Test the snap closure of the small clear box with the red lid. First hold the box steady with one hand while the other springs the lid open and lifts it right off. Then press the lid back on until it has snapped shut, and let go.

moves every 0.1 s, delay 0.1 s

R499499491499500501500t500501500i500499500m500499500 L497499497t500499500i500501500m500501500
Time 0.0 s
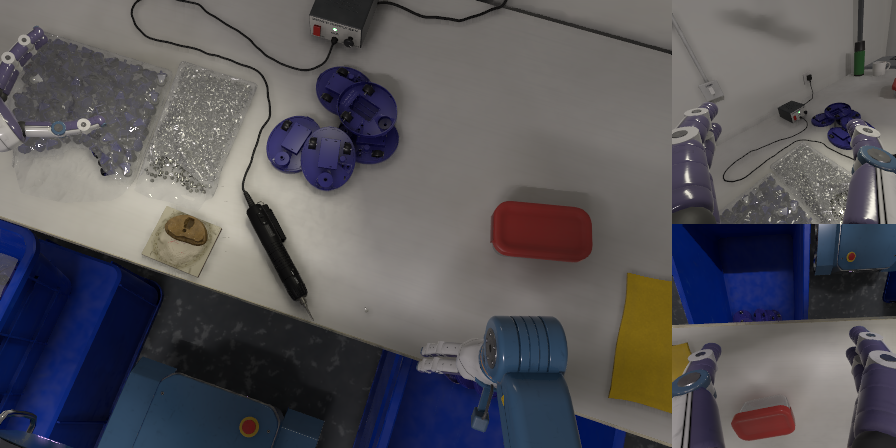C571 R549721269500600496405502531126t500425646i512574647m488574647e539641190 L401693371580506560556529422126t500575645i512426647m488426647e316629291

R503498494497497501500t500505500i500495500m500495500 L495502498499501500500t500488500i500512500m500512500
R507498506495490498500 L500504493498506500500t500494502i500504501m500504501
R511499518492483495500i500498500m500498500 L505507489497510499500t500484504i500512503m500512503
R513500527491479493500t500509503i500494502m500494502 L507510487496513499500t500499499i500503499m500503499
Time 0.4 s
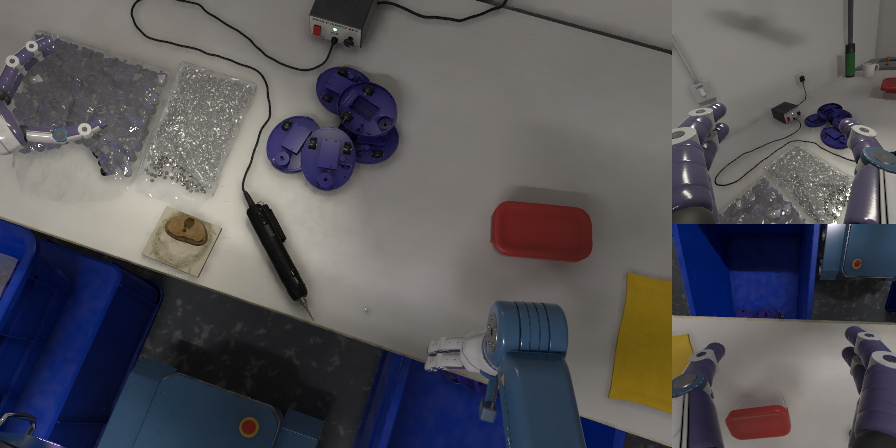C571 R552720273504599488402506518122t500430646i512569647m488569647e533627204 L403695368584507553550527418116t500566648i512433648m488433648e317630292

R514500531490476493500t500501500i500500499m500500499 L509512485495516499500t500501498i500502499m500502499
R515500531490475493500t500509503i500492502m500492502 L511512482495517499500t500504497i500499498m500499498
R516501531489474493500t500516502i500487502m500487502 L513512480495518499500t500499499i500500499m500500499
R515501531489474493500t500497498i500502499m500502499 L513512480495518499500t500489502i500509501m500509501
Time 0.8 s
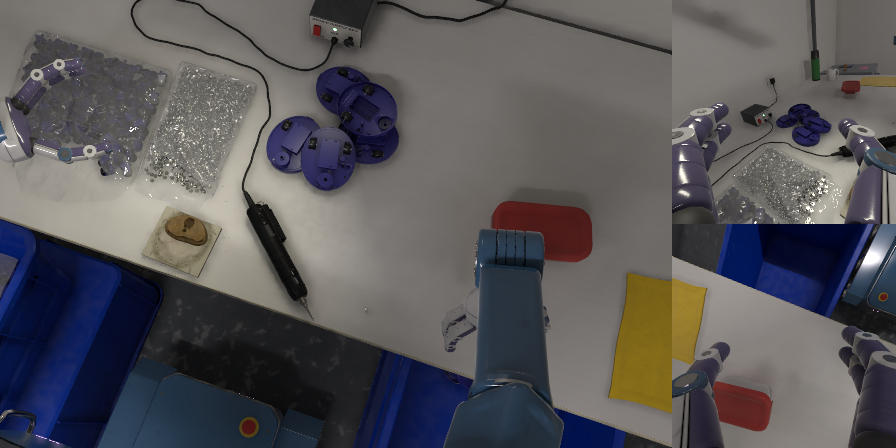C571 R559721287521595477403516480106t500439648i512562648m488562648e520621233 L409701361595508531528520406112t500565646i512437647m488437647e324631298

R515500531489475492500t500492497 L512513481495519499500t500475502i500520502m500520502
R516500530490475492500 L512513482495518498500t500494501i500504501m500504501
R516500529489475492500 L513513481495518498500t500507498i500494499m500494499
R516500528489475492500 L514512481495518498500
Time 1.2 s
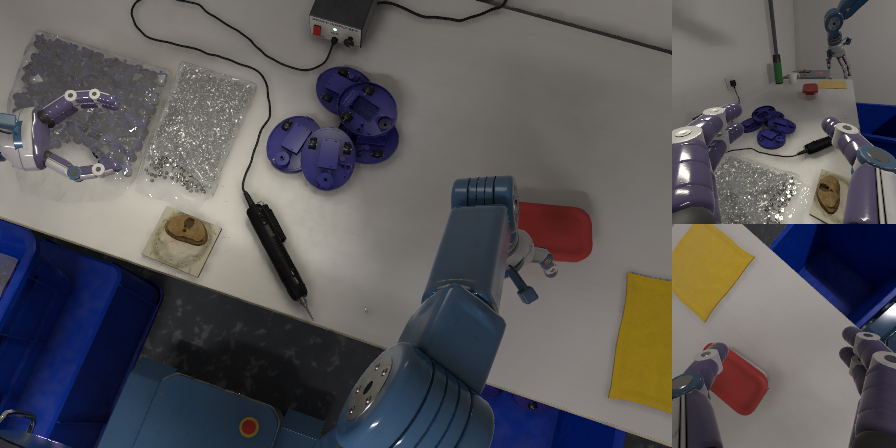C571 R566722302540588472419519444119t500432646i512567647m488567647e511627251 L415707353600507503503513401092t500554648i512445648m488445648e336634305

R516500528489475492500 L514512481495518499500t500509498
R516499528489475492500 L513512482495518499500
R516499528489475492500 L512512483495517498500
R516500528489475492500 L512511484495515498500
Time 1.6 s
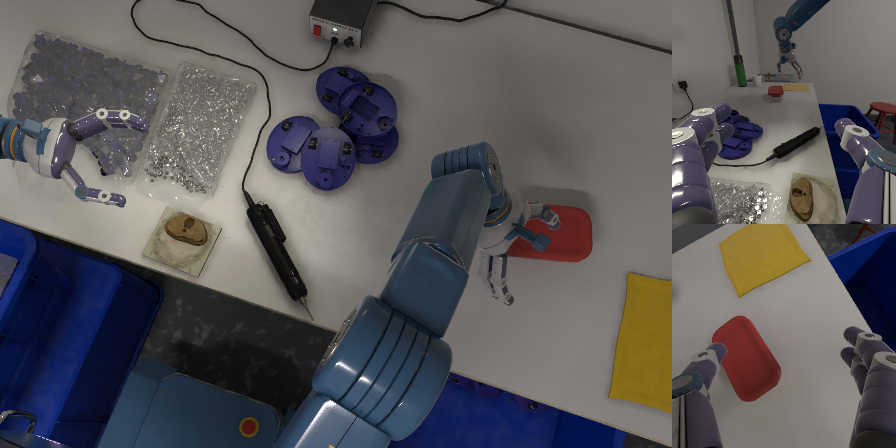C571 R574722315558578476448514416120t500431645i512568647m488568647e507636261 L421712345597504476476505403107t500562646i512439647m488439647e351641312

R515500526490476493500 L511510485496513499500
R513499523491478493500 L509508487497512499500
R511499519492482494500 L507506489498510499500
R509499514494485495500 L506505491498507499500
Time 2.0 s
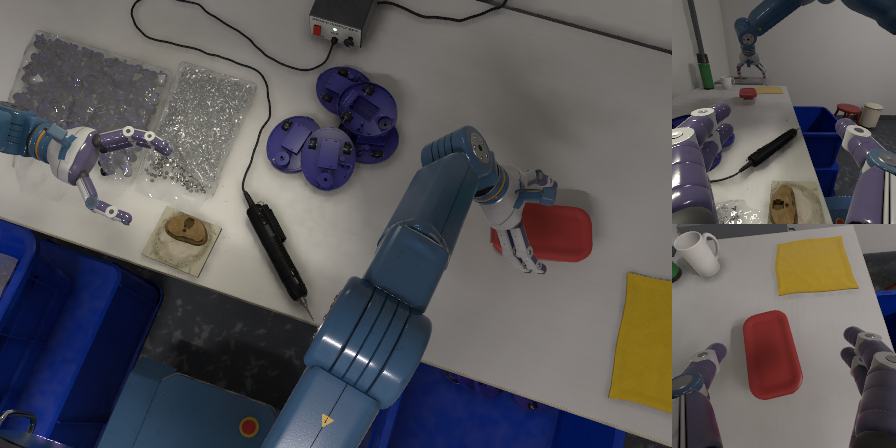C571 R580722327571569486478503403120t500431645i512568647m488568647e505644266 L426716340591501459459501409107t500563646i512439647m488439647e360647315

R506499507496490496500 L503503493499504500500
R503498500498495498500 L501501496500502500500
L499499498
hold
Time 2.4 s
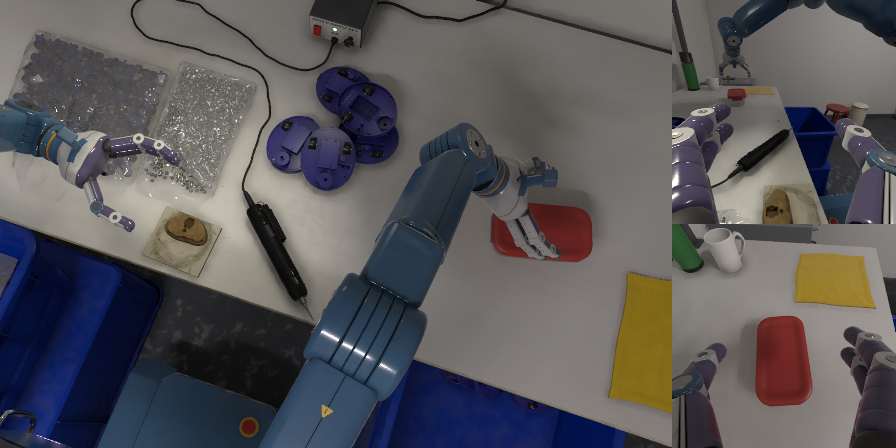C571 R582723331574567490488500401120t500431645i512568647m488568647e505646267 L427717338589500455455500411107t500563646i512439647m488439647e363649315

hold
hold
hold
R499497494 L498498498
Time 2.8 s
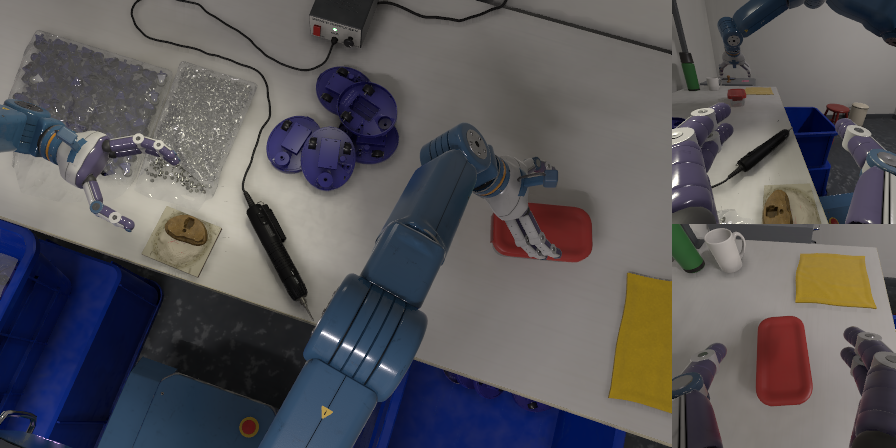C571 R582722331574567491487500401120t500431645i512568647m488568647e505645267 L427717338589500455455500411107t500563646i512439647m488439647e363649315

hold
R499498494
hold
hold
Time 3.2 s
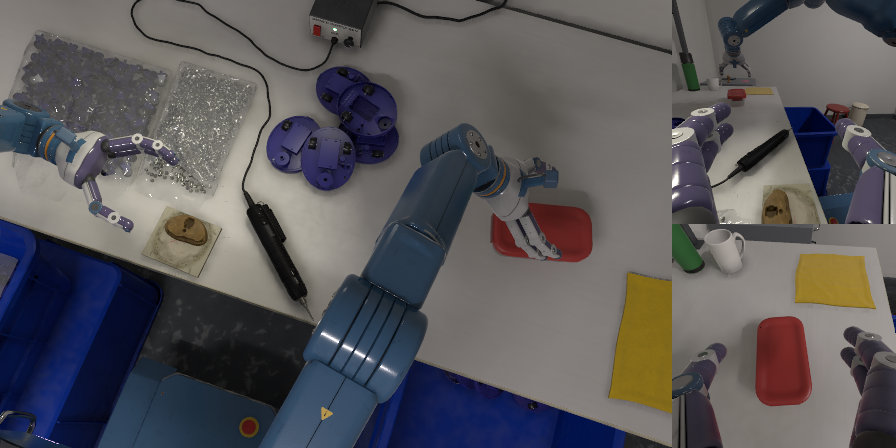C571 R582722331574567491487500401120t500431645i512568647m488568647e505645267 L426717338589500455455500411107t500563646i512439647m488439647e363649315

R499499495 L499500499
R499504495e499533510 L499505499e508524504
R499512495e499541510 L499513498e508532504
R499520495e499548510 L499521498e508539504
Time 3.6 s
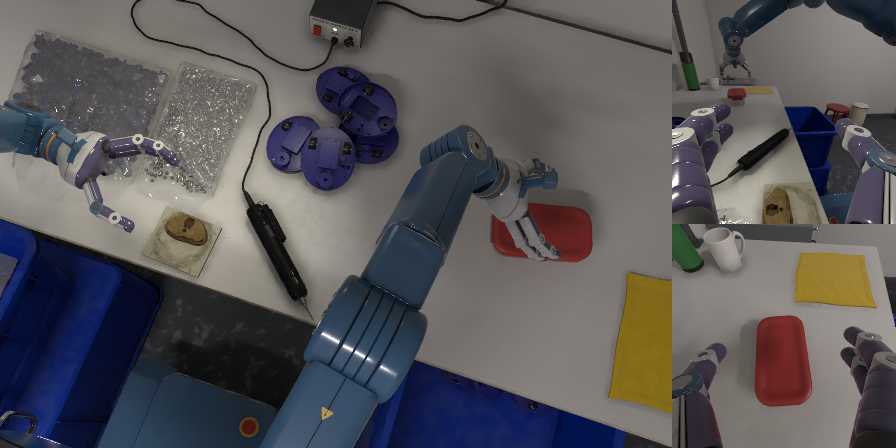C571 R582725330574567491487500401120t500431645i512568647m488568647e505648267 L426719338589500455455500411107t500563646i512439647m488439647e363652315

R499523496e499550510 L499524499e508542505
R499521496e499548510 L499522499e508540505
R499514495e499544509 L499515498e507534504
R499506495e499537508 L499507498e506527502
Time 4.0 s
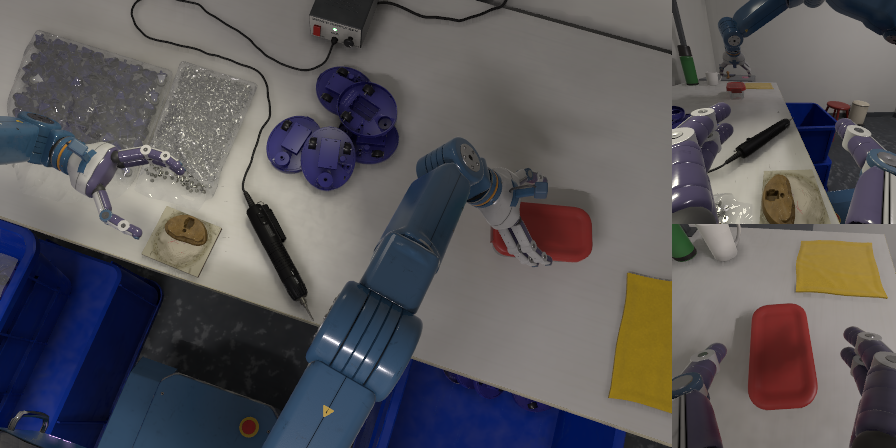C571 R582734331574567491487500401120t500431645i512568647m488568647e505657267 L426729338589500455455500411107t500563646i512439647m488439647e363661315

Re499532508
R499497495
hold
hold
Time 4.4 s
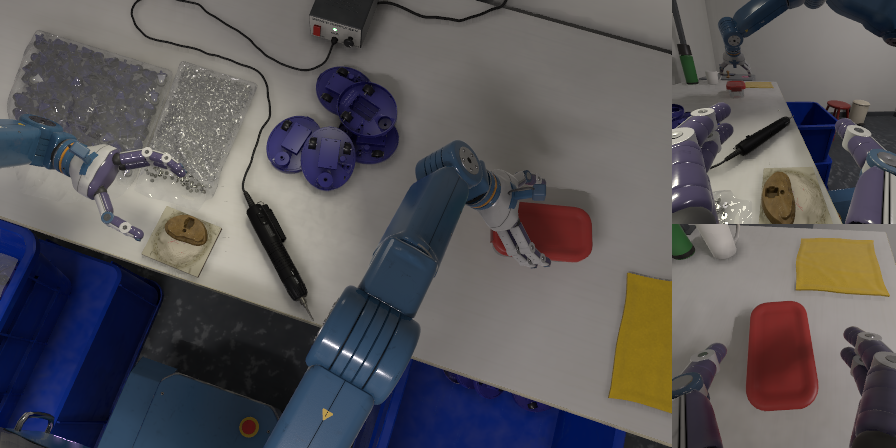C571 R582735331574567491487500401120t500431645i512568647m488568647e505658267 L426729338589500455455500411107t500563646i512439647m488439647e363662315

R503507496
R508515496501499499500
R512521496500498499500
R514522495500498499500t500504500i500496500m500496500
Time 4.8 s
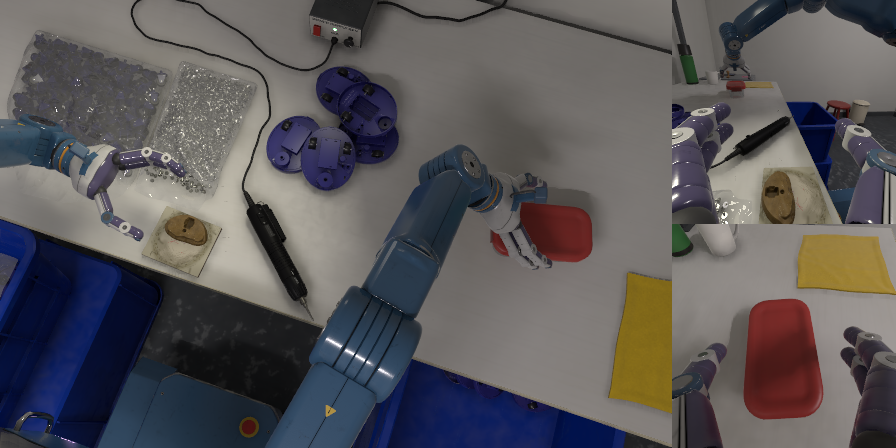C571 R585740331574567492489500401120t500431645i512568647m488568647e507663268 L426729338589500455455500411107t500563646i512439647m488439647e363662315

R512521494t500509502i500494502m500494502
R510518492t500505500i500495500m500495500
R506513492t500503500i500496500m500496500
R504509491500500500500t500506499i500492499m500492499
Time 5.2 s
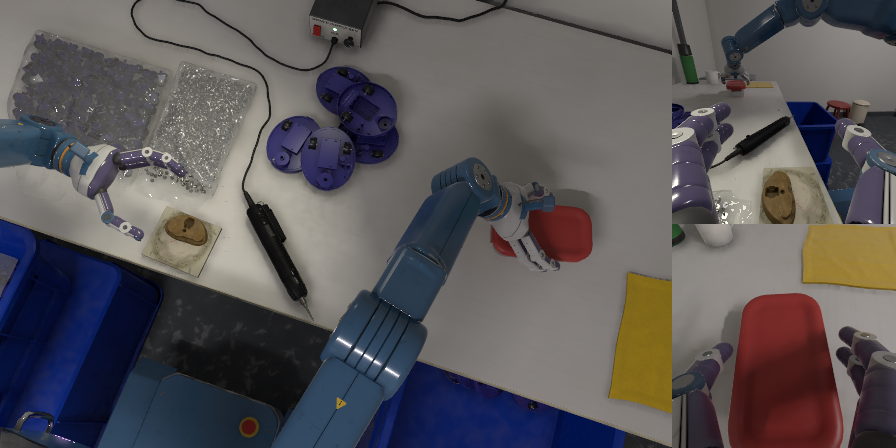C571 R591749331574567492490500401107t500437646i512562647m488562647e509673269 L426729338589500455455500411107t500563646i512439647m488439647e363662315

R501503492t500508499i500490499m500490499
Rt500508500i500489500m500489500
Rt500498500i500499500m500499500
Rt500509502i500491501m500492501
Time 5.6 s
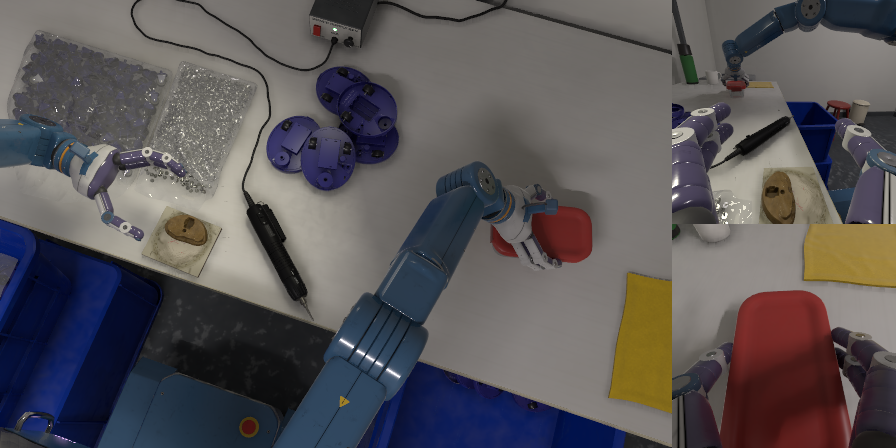C571 R592751331574567492490500401095t500442645i512554646m488554646e509675269 L426729338589500455455500411107t500563646i512439647m488439647e363662315

Rt500525501i500482501m500483501
R496495491t500535498i500474499m500475499
R497482492m500476499
R496465493500499499500t500536495i500470497m500471497
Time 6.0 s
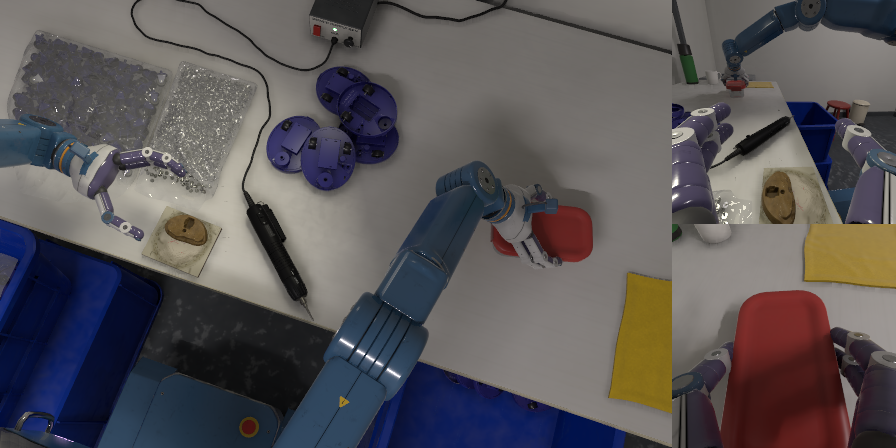C571 R592748331574567493490500401091t500445646i512553647m488552647e509673269 L426729338589500455455500411107t500563646i512439647m488439647e363662315

R489452492500495500500
R480449491500490500500
R469459491500484499500m500472498
R461473491500478499500
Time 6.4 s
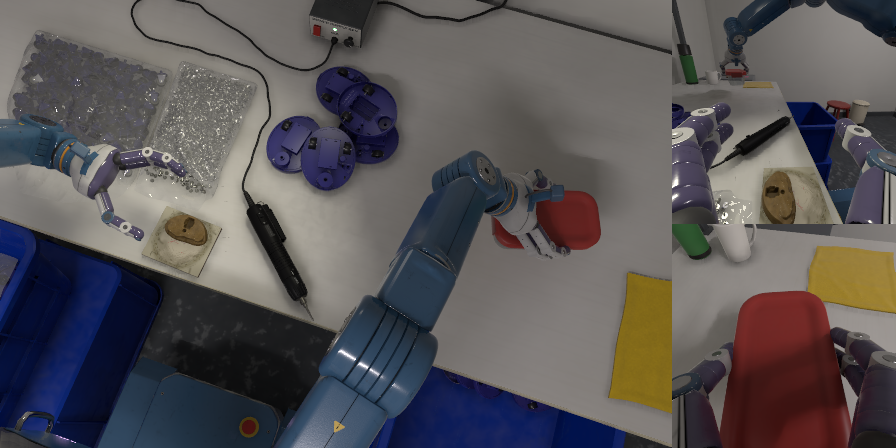C571 R584729331575566504505501400090t500445646i512553647m488551647e507649261 L426729338589500455455500411107t500563646i512439647m488439647e363662315

R454485492500474500500
R450493492499472500500
R449497492499471500500
R449498492499470501500
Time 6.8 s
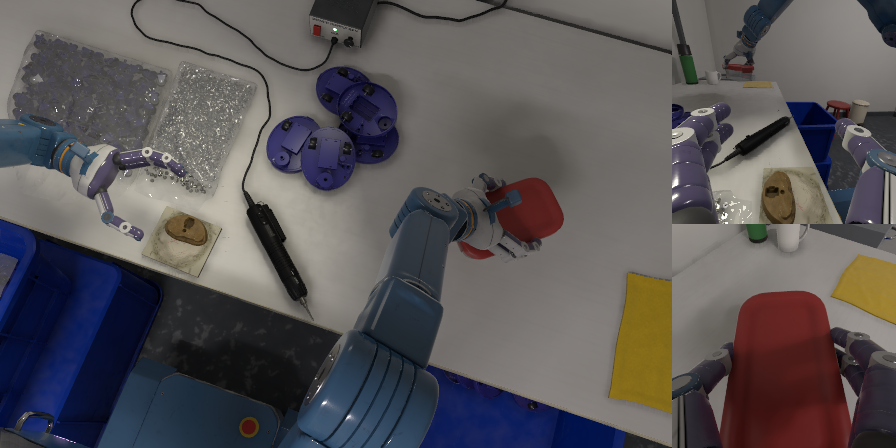C571 R564725330568566533544500410090t500445645i512553647m488551647e503631249 L426729338589500455455500411107t500563646i512439647m488439647e363662315

R449498492500470501500
R451499493500471500500
R451499493499470500500
R450499494499470501500
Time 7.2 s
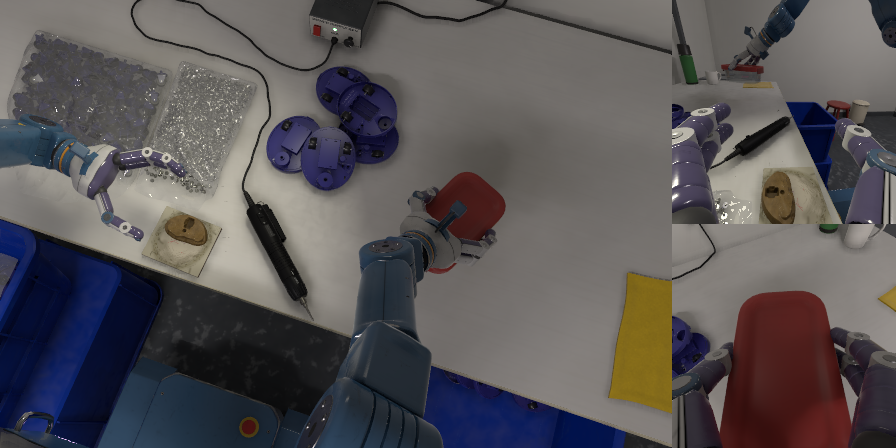C571 R542724329547566559578499438090t500445645i512553647m488551647e503623238 L426729338589500455455500411107t500563646i512439647m488439647e363662315

R451498494500471501500
R451498493500470501500
R453497492500470501500
R456497493500471501500
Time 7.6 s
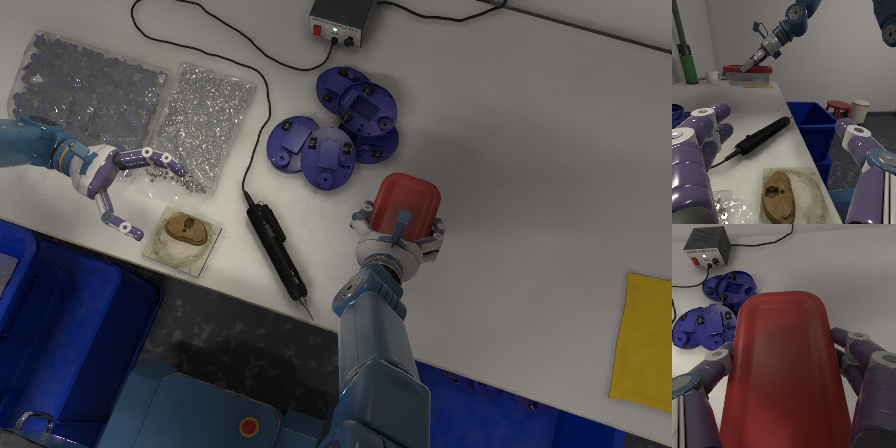C571 R520723327519566573597500475090t500445645i512553647m488551647e504620231 L426729338589500455455500411107t500563646i512439647m488439647e363662315

R457498493499472500500
R458498493499473500500
R457498494500473500500
R454498495500472501500
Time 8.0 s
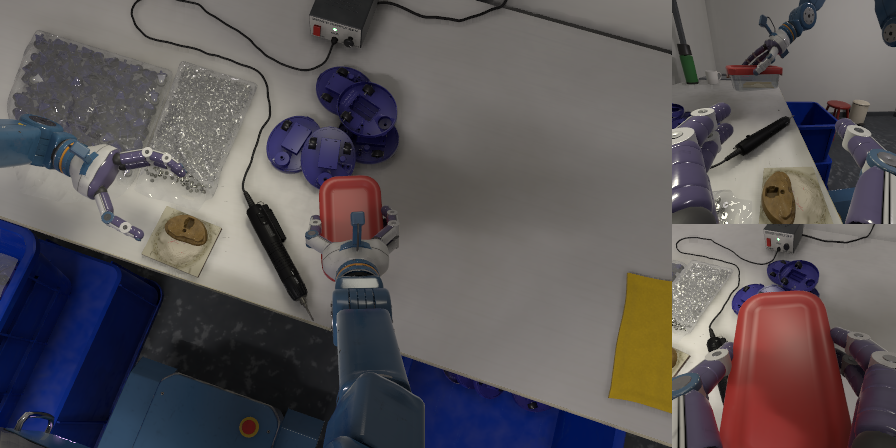C571 R501722327490567574599498514090t500445645i512553647m488551647e502618230 L426729338589500455455500411107t500563646i512439647m488439647e363662315

R451498496500470501500
R449499497500469501500
R449499497500469501500
R450499497500470500500
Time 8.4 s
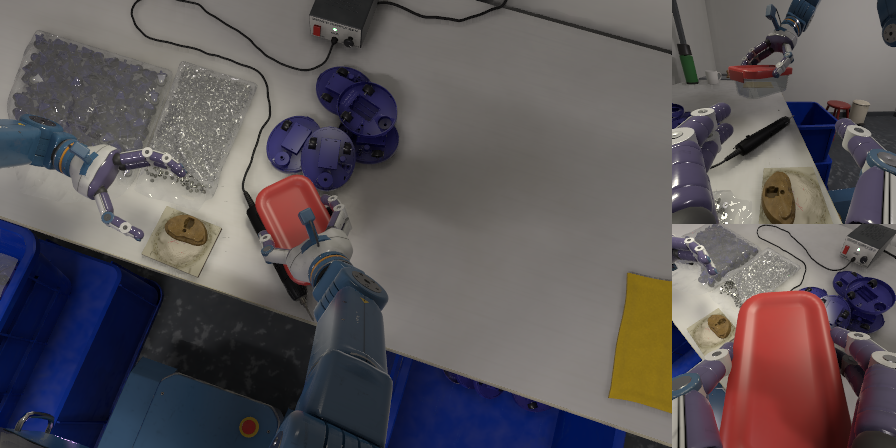C571 R480721326460567563584499554090t500445645i512553647m488551647e492616237 L426729338589500455455500411107t500563646i512439647m488439647e363662315

R450498498500470500500
R451498498500471501500
R457498498500475501500
R465498498500479501500
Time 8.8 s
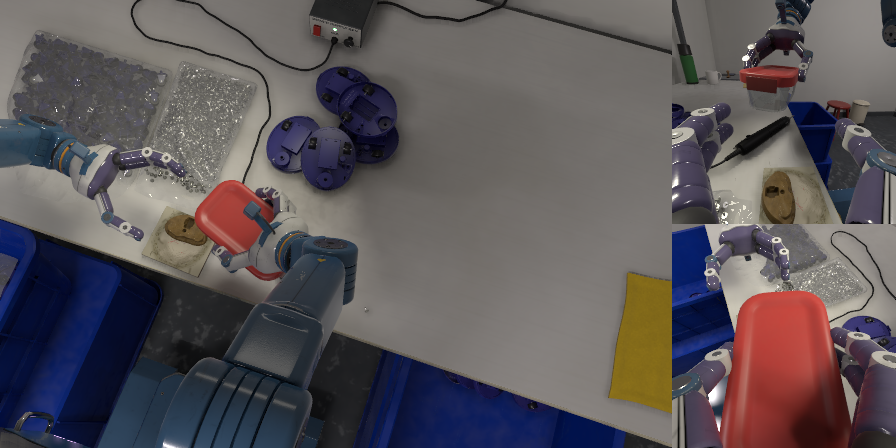C571 R460721325440568542557499582090t500445645i512553647m488551647e475618247 L426729338589500455455500411107t500563646i512439647m488439647e363662315

R474498498500484501500
R486498499
hold
hold
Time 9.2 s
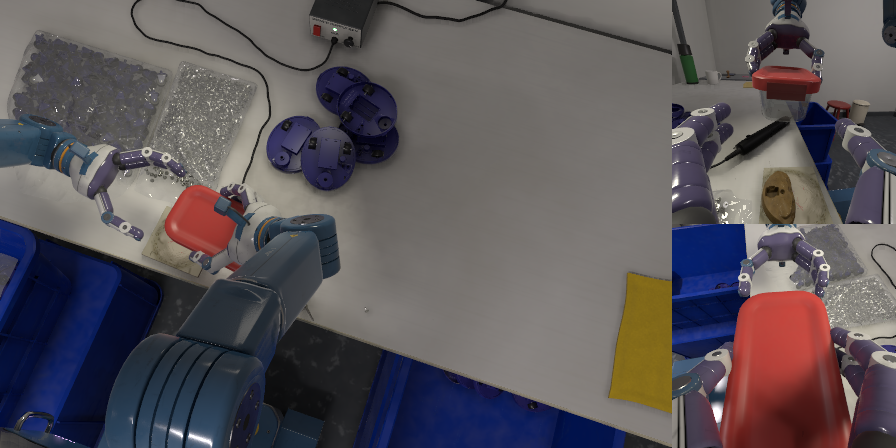C571 R453720324434568533545499589090t500445645i512553647m488551647e470620250 L426729338589500455455500411107t500563646i512439647m488439647e363662315

hold
hold
hold
R498499499
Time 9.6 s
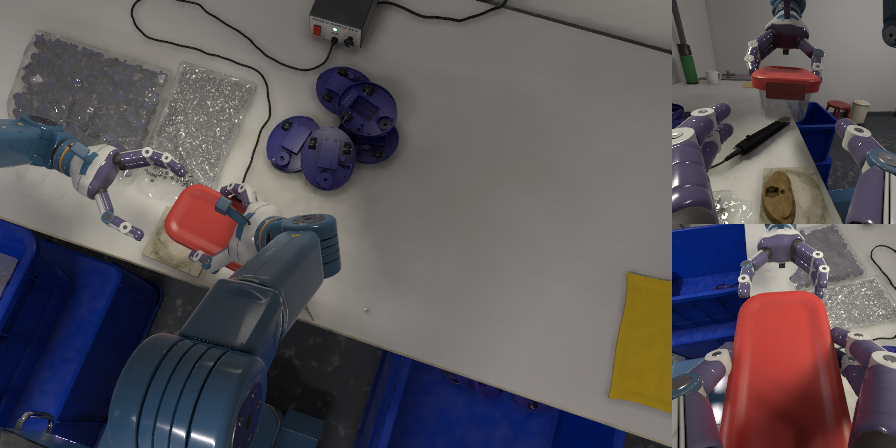C571 R453720325434567534545499589090t500445645i512553647m488551647e470620250 L426729338589500455455500411107t500563646i512439647m488439647e363662315

hold
R498498498
R498498498
hold
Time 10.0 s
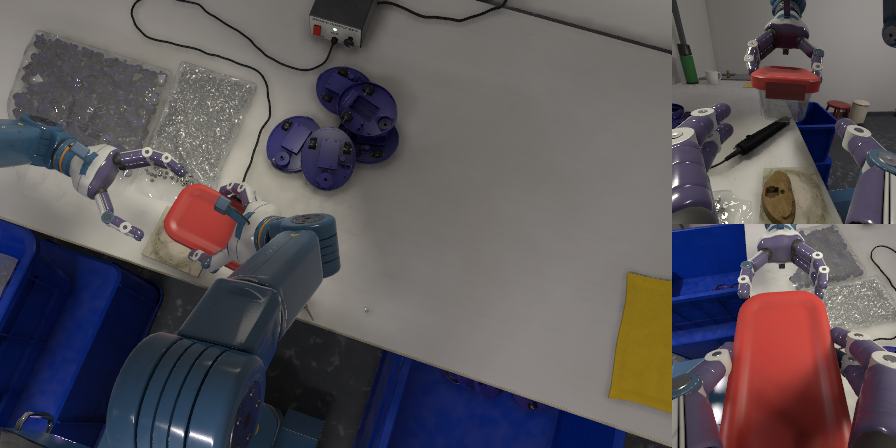C571 R453720325434567534545499589090t500445645i512553647m488551647e469620250 L426729338589500455455500411107t500563646i512439647m488439647e363662315

hold
L510500493500500499500t500498500i500501500m500501500
L523501487501500499500
L533501483501500499500t500499500
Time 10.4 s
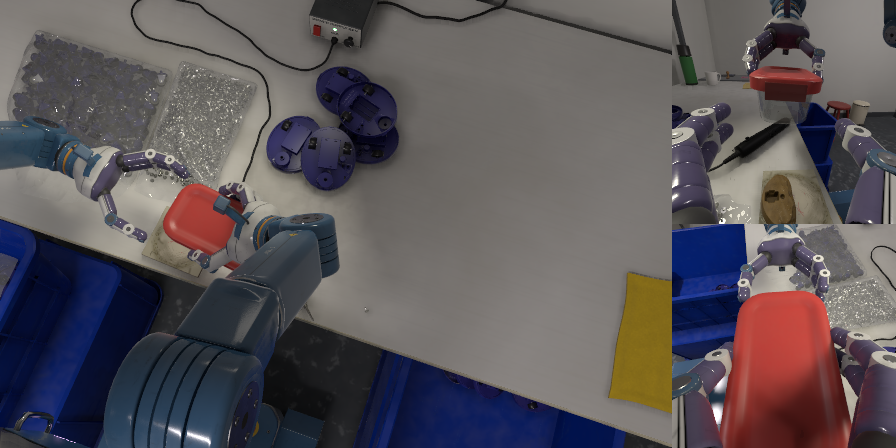C571 R453720325434567534545499589090t500445645i512553647m488551647e469620250 L431730336589499455455501411105t500561646i512439647m488439647e367661315

L537499481501500499500t500497500i500504500m500504500
L535499480t500493501i500505501m500505501
L529499483t500496500i500504500m500504500
L522499487i500504500m500504500
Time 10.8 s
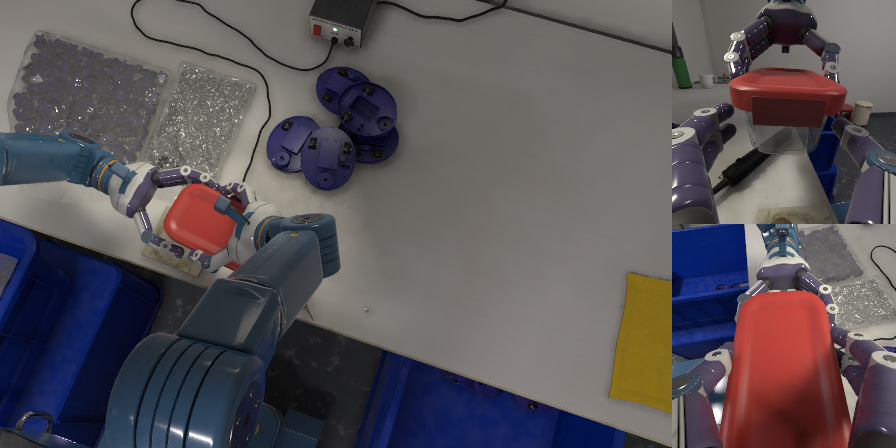C571 R453720325434567534545499589090t500445645i512553647m488551647e469620250 L445730329589499455455502411096t500556646i512443647m488443647e379660312

L516498490t500499499
L508498493
L502499497t500492501i500507500m500507500
Lt500499500i500501500m500501500
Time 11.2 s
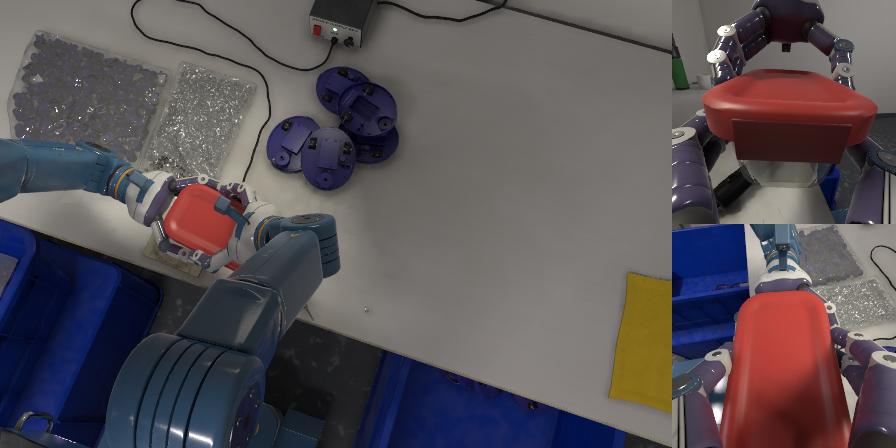C571 R453720325434567534545499589090t500445645i512553647m488551647e469620250 L450730327589499455455502411092t500555645i512446647m488446647e383659310

Lt500492500i500507500m500506500
Lt500499500i500504500
Lt500491500i500512500m500511500
Lt500492500i500512500m500511500
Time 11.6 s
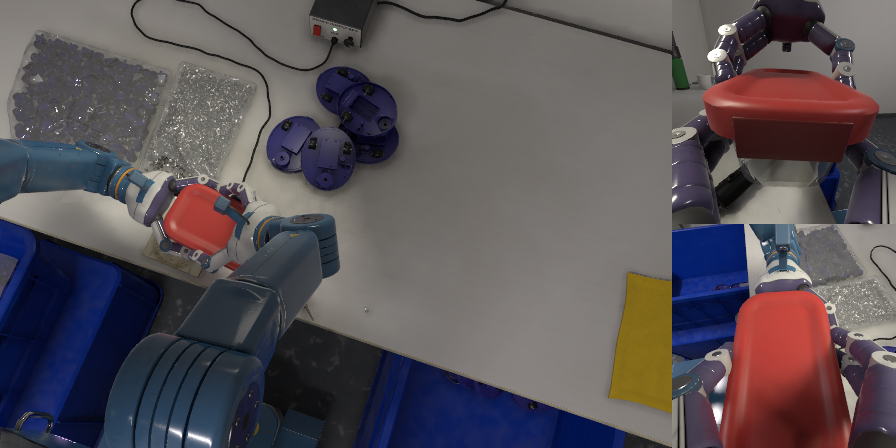C571 R453720325434567534545499589090t500445645i512553647m488551647e469620250 L450730327589499455455502411081t500549646i512450647m488453647e383659310

Lt500492500i500512500m500511500
Lt500506500i500512500m500500499
Lt500494500i500506500m500507499
Lt500479497i500515498m500516497
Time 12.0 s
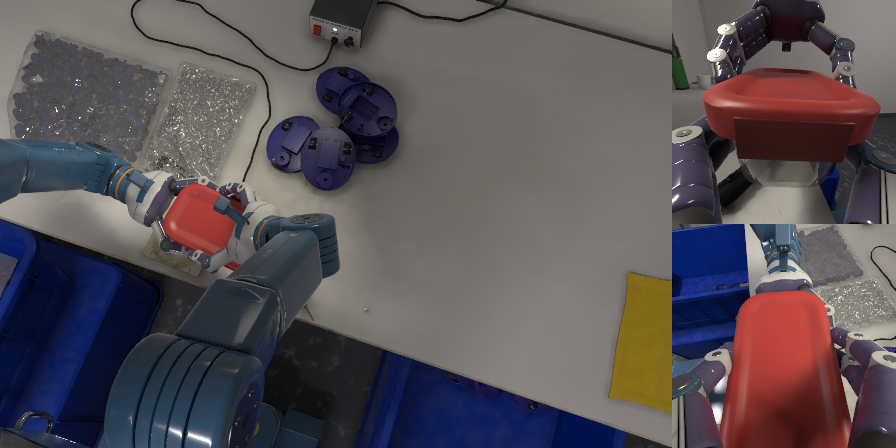C571 R453720325434567534545499589090t500445645i512552647m488551647e469620250 L450730327589499455455502411074t500549646i512458647m488459646e383659310

Lt500465493i500522496m500525496
Lt500466493i500524496
Lt500464492i500528495m500528495
Lt500465492m500529494
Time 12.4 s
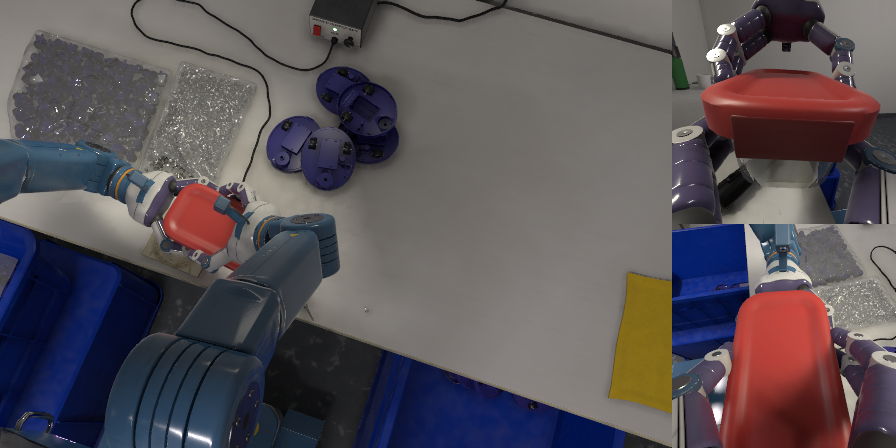C571 R453720325434567534545499589090t500445645i512553646m488551647e469620250 L450730327589499455455502411070t500545645i512458647m488459646e383659310

hold
hold
hold
hold
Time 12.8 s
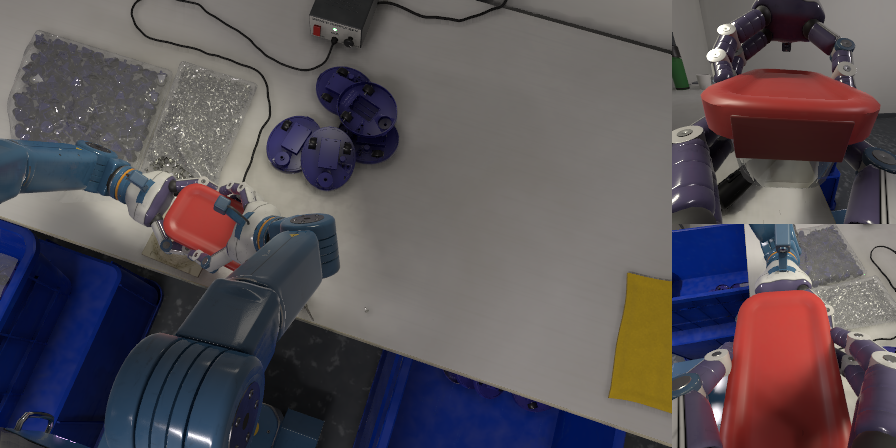C571 R453720325434567534545499589090t500445645i512553646m488551647e469620250 L450730327589499455455502411070t500545645i512458647m488460646e383659310

L500498497
hold
hold
L499498498
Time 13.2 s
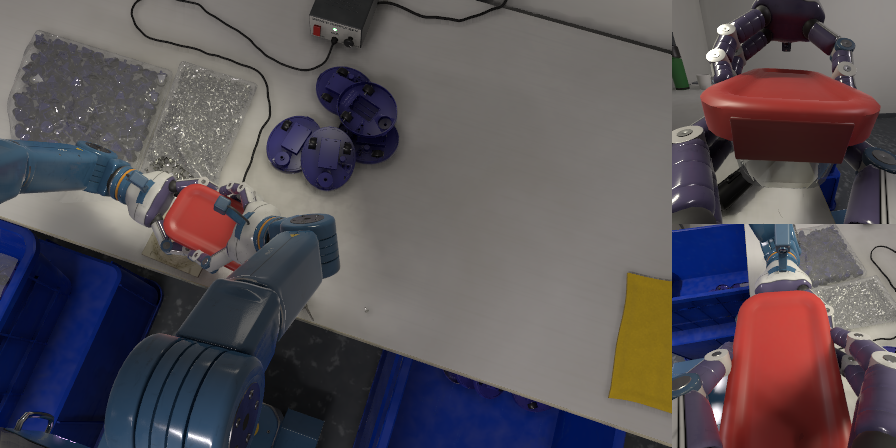C571 R453720325434567534545499589090t500445645i512553646m488551647e469620250 L450730326589499455455502411070t500545645i512458647m488459646e383659310

hold
hold
R499498498
R499495498
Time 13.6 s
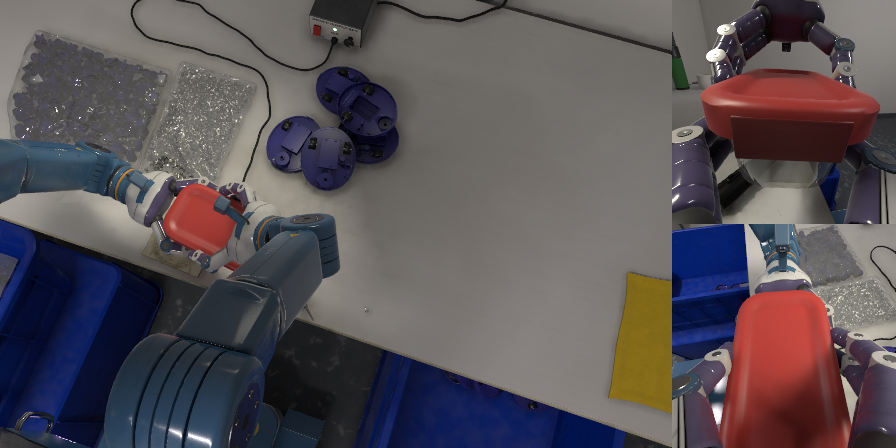C571 R453720325434567534545499589090t500445645i512553646m488551647e469620250 L450730326589499455455502411070t500545645i512458647m488460646e383659310

R499492498
R498489498
R498485498
R498482497
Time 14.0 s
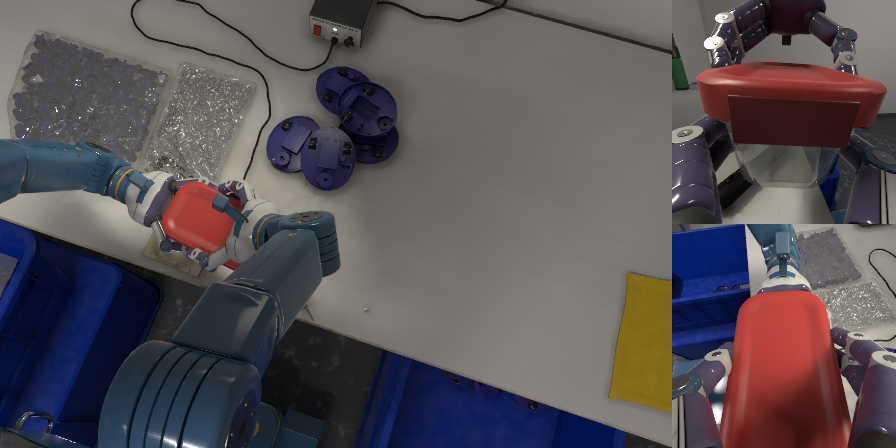C571 R453716325434567534545499589090t500445645i512553647m488551647e468618248 L450730326589499455455502411070t500545645i512458647m488460646e383659310

R499477497
R498473497
R498473498
R498475498
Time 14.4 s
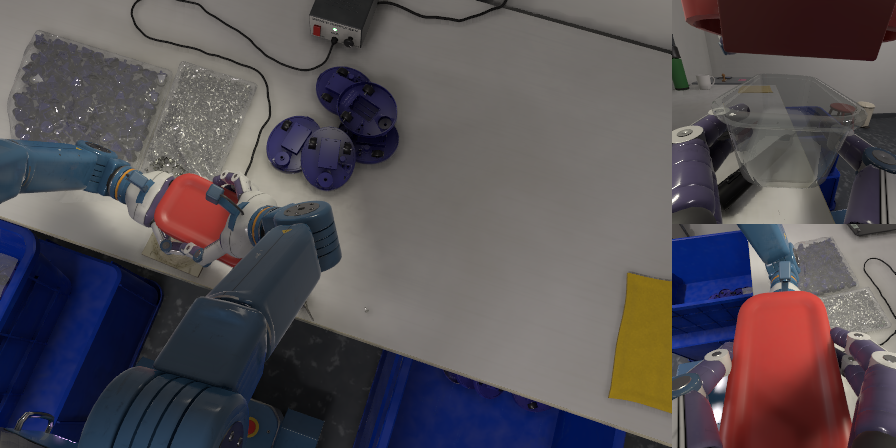C571 R453706324434567534545499589090t500445645i512553647m488551647e467614242 L450730326589499455455502411070t500545645i512458647m488460646e383659310

R499481498
R499487498
R499493498
hold
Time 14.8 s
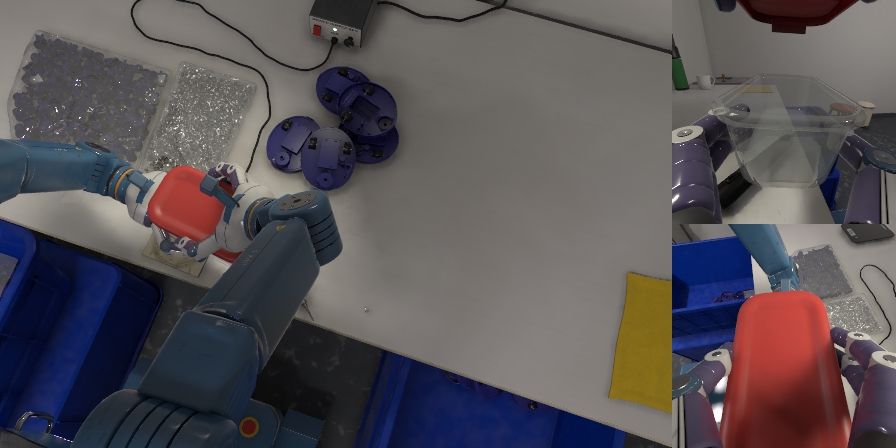C571 R453700324434567534545499589090t500445645i512553647m488551647e466612239 L450730326589499455455502411070t500545645i512458647m488460646e383659310

hold
hold
hold
hold
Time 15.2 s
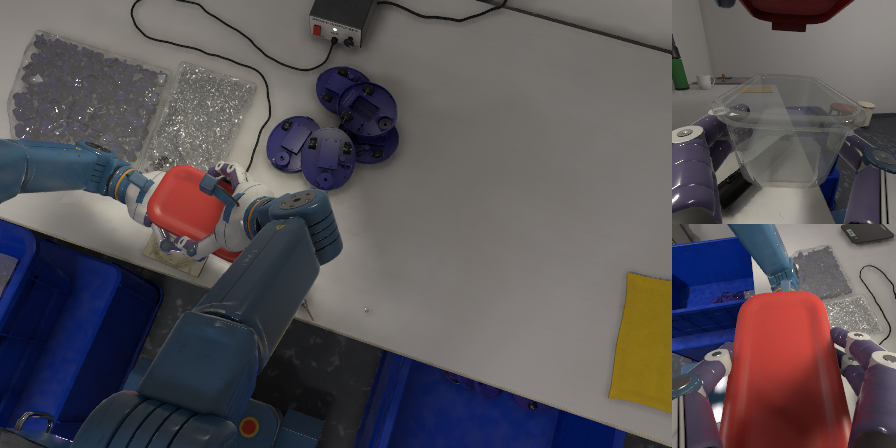C571 R453700324434567534545499589090t500445645i512553647m488551647e466612238 L450730326589499455455502411070t500545645i512458647m488460646e383659310

hold
hold
R498506497502500499500
R498514497504500498500
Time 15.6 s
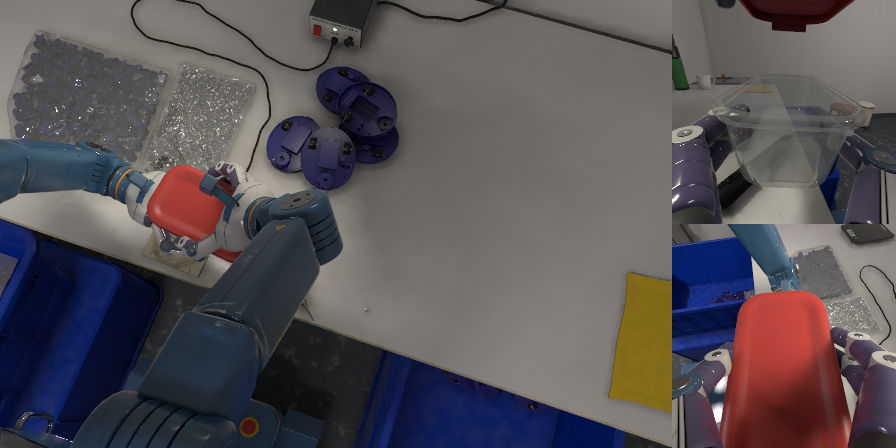C571 R452701324434567534545498589090t500445645i512553647m488551647e466612239 L450730326589499455455502411070t500545645i512458647m488460646e383659310

R497523497505500497500
R496528497505499496500
R497528497504499496500
R498523498
